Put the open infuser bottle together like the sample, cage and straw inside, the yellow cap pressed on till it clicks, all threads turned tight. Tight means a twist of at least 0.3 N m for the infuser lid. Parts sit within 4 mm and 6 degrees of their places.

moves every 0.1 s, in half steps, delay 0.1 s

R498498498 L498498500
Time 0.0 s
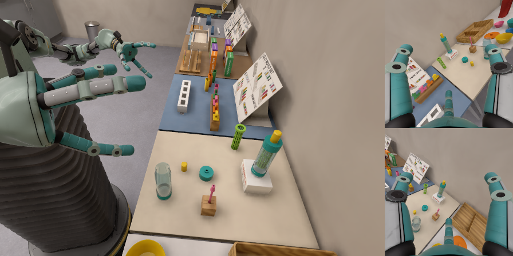C543 R476545310586517548545519413142t500418647i571541647m429541647e404582234 L456594445576516437437491422142t500582647i571459647m429459647e353617503

B500502497
B502506490
B504513479
R497496507 B506519467
B507526457
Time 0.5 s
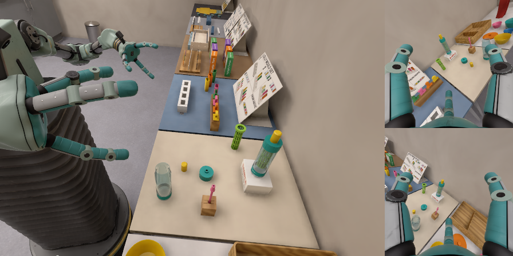C543 R474546307588517545542520411142t500418647i571541647m429541647e401582235 L459594443573516434434492425142t500582647i571459647m429459647e357617505

B509531448
B511537439
B513541431
L498498500 B514544425
B516547421
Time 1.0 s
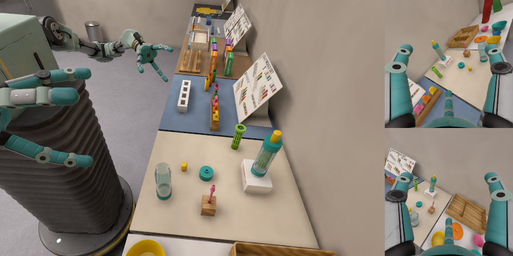C543 R461545303595517526522519404142t500418647i571541647m429541647e376582246 L475594439558516420420491440142t500582647i571459647m429459647e385617519

B517549417
R498498502 B517550415
B517550415
B516549416
B516548419
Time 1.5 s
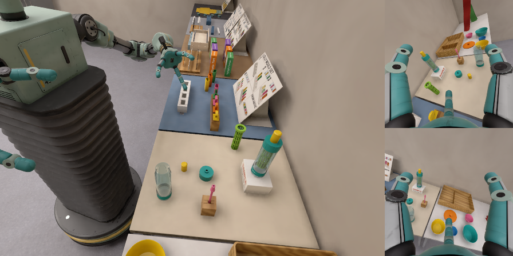C543 R442545300598517497493519402142t500418647i571541647m429541647e344582269 L495594426532516407406491466142t500582647i571459647m429459647e432617528

B515545423
B514542429
B512538436
B510533444
B508528453
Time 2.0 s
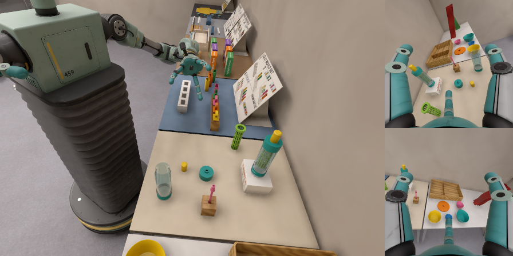C543 R426545302594517472469519407142t500418647i571541647m429541647e323582298 L509594410508516402401491491142t500582647i571459647m429459647e475617525

B506522463
B504516474
B503508486
hold
hold
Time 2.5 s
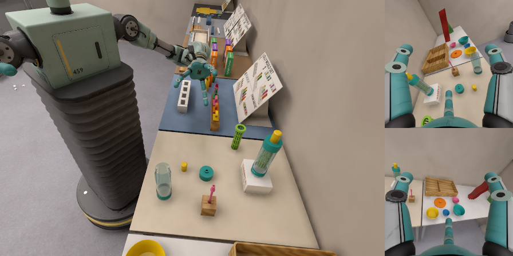C543 R420545304591517463460519411142t500418647i571541647m429541647e315582313 L513594404498516401400491501142t500582647i571459647m429459647e494617520

hold
hold
hold
hold
hold
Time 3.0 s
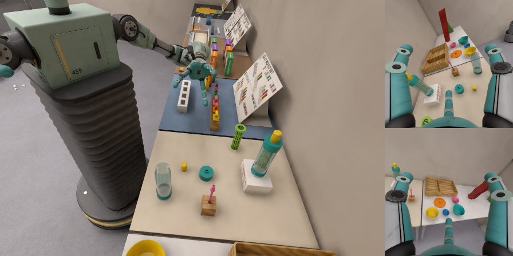C543 R419545303591517463460519411142t500418647i571541647m429541647e315582313 L512594403498516401400491501142t500582647i571459647m429459647e494617520

hold
R496498501
hold
hold
hold
R527508493493496503500t500507500i494496500m506496500 L513508504511500502500t500492500i493504500m507504500
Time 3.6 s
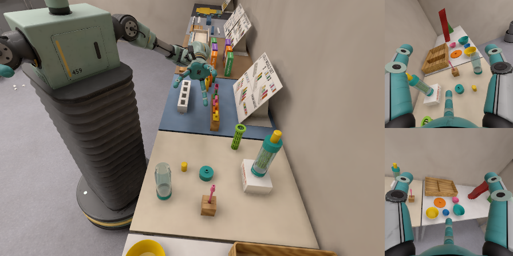C543 R419545303591517463460519411142t500418647i571541647m429541647e315582313 L513594403498516401400491501142t500582647i571459647m429459647e494617520

R556522485483492505500t500512500i490494500m510494500e518482488 L527520505522498506500t500488500i489506500m511506500
R584548484473488509500t500511500i490495500m510495500e543504478 L544532508534498508500t500489500i490506500m510506500
R595572494469484510500t500509499i491495499m509495499 L554540508541496511500t500492500i491505500m509505500
R591594509468482512500t500506500i492496500m507496500e567572479 L561542509545496510500t500494500i490506500m510506500
R578606524465482511500t500505500i497498500m503498500e558582493 L561542511545494512500t500495500i490506500m510506500
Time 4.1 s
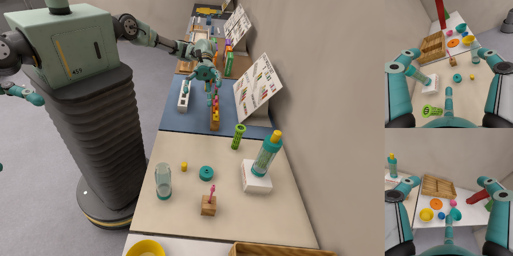C543 R434554301593517467466504406117t500433647i557533647m443533647e321582310 L520601404498535406401486497117t500567647i557467647m443467647e499610520

R560614537465484511500t500499501i496498501m504498501 L559540511545494510500t500494500i491505500m509505500
R545618546465484509500t500508501i482489500m518489500 L557540511547492509500t500493500i490506500m510506500
R536620552465484509500t500502500i499499500m501499500 L557542510547492509500t500492500i490506500m510506500
R531622555465482509500t500505500i496497500m504497500 L559542509547490509500t500492500i490506500m510506500
R527622558465482509500t500499499i508505499m492505499e509586537 L560544507546490507500t500491500i496502500m504502500
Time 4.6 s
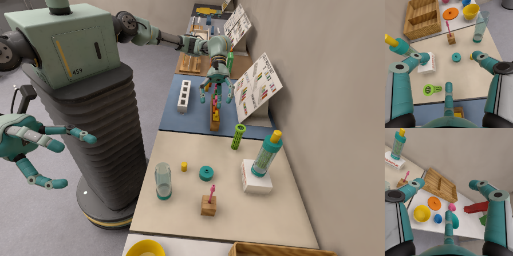C543 R447580309595517474479476405098t500439647i547527648m452527648e329599311 L534612406498565424403481487087t500557647i542476647m458476647e509599513

R524622561465482509500t500499499e518622560 L560542507546490507500t500491500i496502500m504502500
R520622561465484507500e525650587 L558542507546490506500t500492500i497502500m503502500
R516622562467484506500e523654608 L558544505546490506500t500498499i495503499m505503499
R514622564465484507500e513630613 L558544505545488504500t500488498i482510495m518510495
R514620564465484507500e504602607 L558544505545488504500t500497499i497502499m503502499
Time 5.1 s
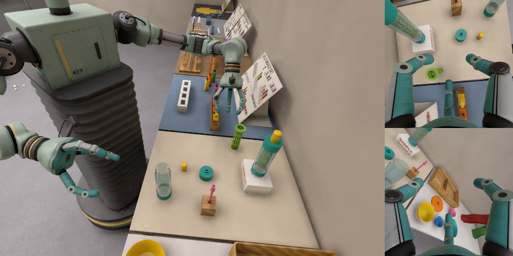C543 R452607322597517482493451413107t500438646i553531647m447531647e332625325 L547623408498587450405483474068t500546646i535480646m465480646e517593499

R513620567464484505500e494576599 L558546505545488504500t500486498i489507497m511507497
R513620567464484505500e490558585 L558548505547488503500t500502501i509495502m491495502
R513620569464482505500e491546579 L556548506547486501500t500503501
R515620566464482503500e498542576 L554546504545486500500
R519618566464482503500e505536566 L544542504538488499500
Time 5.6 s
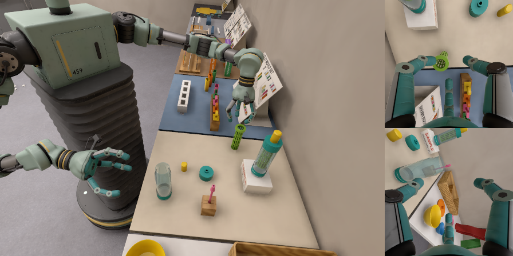C543 R456634337598517490505430429107t500438646i553531647m447531647e331642347 L560634410499598482409492460063t500540646i534481646m466481646e522586481

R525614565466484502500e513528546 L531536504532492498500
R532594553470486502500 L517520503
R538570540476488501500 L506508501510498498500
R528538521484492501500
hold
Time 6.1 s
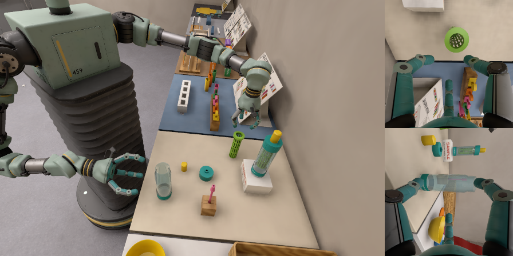C543 R463655349599517497512415448107t500438646i553531647m447531647e333648357 L566640411500600500411500455067t500541646i536480646m464480646e523583467

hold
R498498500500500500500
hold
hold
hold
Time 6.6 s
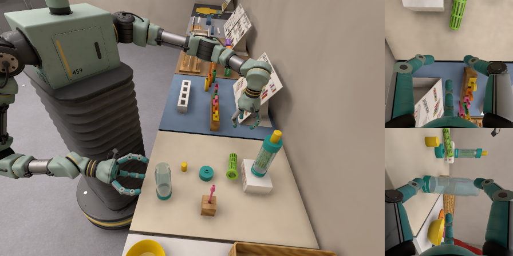C543 R464656349599517497513414450107t500438646i553531647m447531647e335649356 L566640411500600500411500455067t500541646i536480646m464480646e523583467

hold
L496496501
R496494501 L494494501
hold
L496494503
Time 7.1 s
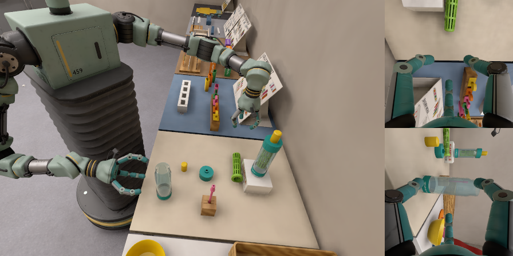C543 R464656349599517497513415450107t500438646i553531647m447531647e335649356 L566640411500600500411500455067t500541646i536480646m464480646e523583467

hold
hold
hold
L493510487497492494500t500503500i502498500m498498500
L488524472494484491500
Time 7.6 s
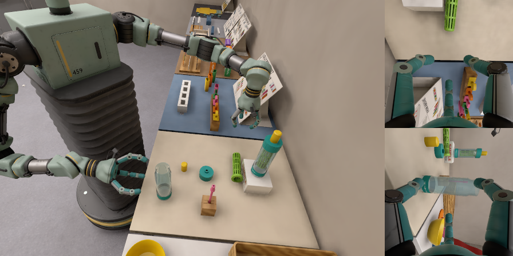C543 R464656349599517497513415450107t500438646i553531647m447531647e335649356 L566640411500600500411500455067t500541646i536480646m464480646e523583467

L483542454491476485500t500502500
L481552445491472483500e490540480
L480558437488468482500e488538480
L479560435486466480500e489536476
L480560437484466481500e487536476
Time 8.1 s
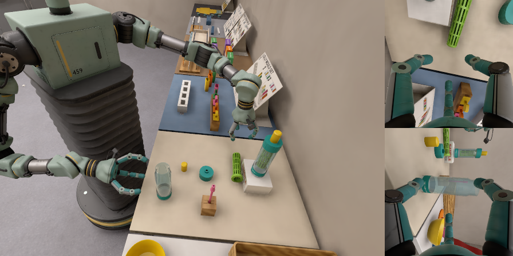C543 R464656349599517497513415450107t500438646i553531647m447531647e335649356 L563650400511599495421506439071t500544646i537478646m463478646e521590465

L481558441484470483500e485538474
L485550452485474485500e488530478
L487540466488480488500e492520481
R498498500 L492524481e494512489
L497510493497494496500
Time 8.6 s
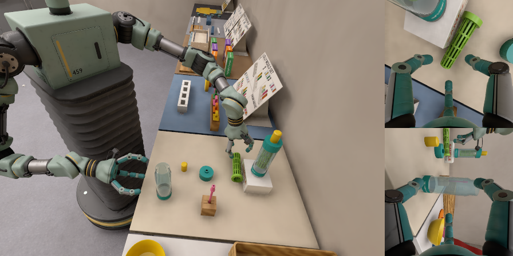C543 R464656349599517497513415450107t500438646i553531647m447531647e335649356 L561662389525596488436507423072t500544646i537478646m462478646e519597461

L498500500
hold
hold
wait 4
L498516500
L500534500
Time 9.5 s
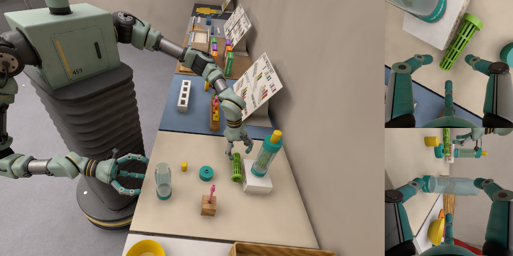C543 R464656349599517497513415450107t500438646i553531647m447531647e335649356 L561663388525596488437507422072t500544646i537478646m462478646e519597460

L498550498
L499550496
L500550498
L500546498
L498530500
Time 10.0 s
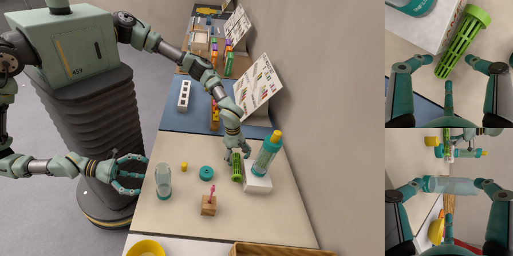C543 R464656349599517497513415450107t500438646i553531647m447531647e335649356 L561673388525596488438507422072t500544646i537478646m462478646e516602458

hold
hold
Lt500496500i497502500m503502500
Lt500488500i490506500m510506500
L498498500t500488500
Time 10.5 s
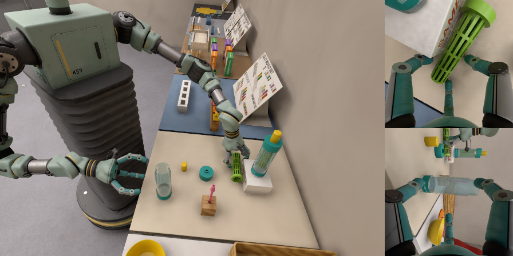C543 R463656349599517497513415450107t500438646i553531647m447531647e335649356 L561676388525596488437507422068t500542646i536479646m464479646e515604457

Lt500488500i490506500m510506500
Lt500488500i490506500m510506500
Lt500497500i501500500m510506500
Li497502499m503501500
Lt500495497i488508495m505502497
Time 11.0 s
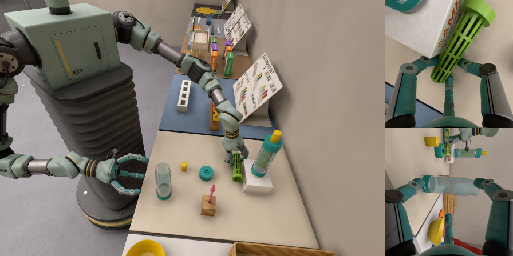C543 R463656349599517497513415450107t500438646i553531647m447531647e335649356 L561677388526596488438507422043t500528647i530483648m477488647e515604456

Lt500488495i480512492m511504494
Lt500485494i477514490m516507492
Lm515504494
Lt500490496i480514491m512499496
Li480515491m509495498
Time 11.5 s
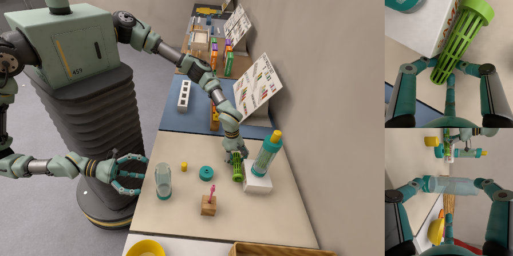C543 R463656349599517497513415450107t500438646i553531647m447531647e335649356 L561677388525596488437507422032t500521644i528482647m483495642e515604456

Lt500493497i480516490m509493498
hold
Li479517490m509493498
L497496505
L493492516t501492497i477518489m510493498
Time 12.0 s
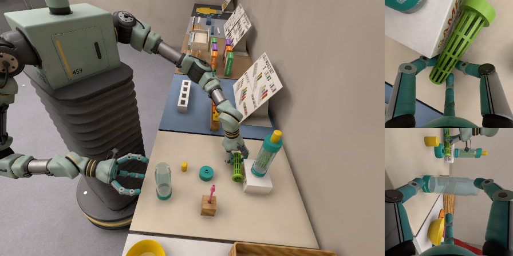C543 R464656349599517497513415450107t500438646i553531647m447531647e335649356 L561677388525596488437507422033t500521644i530483647m484493643e515604456

L488490533
L485490548t500491496i475514489m510504495
L480492555
L479494559
L479496559
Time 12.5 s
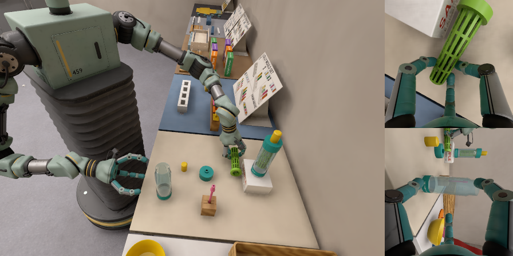C543 R464656349599517497513415450107t500438646i553531647m447531647e335649356 L558675395526596488437507422032t500520644i528482647m484496642e517604465

L482498554i478516490m511499496
L482502546
L486504535
L489504529i479517490m511497496
hold
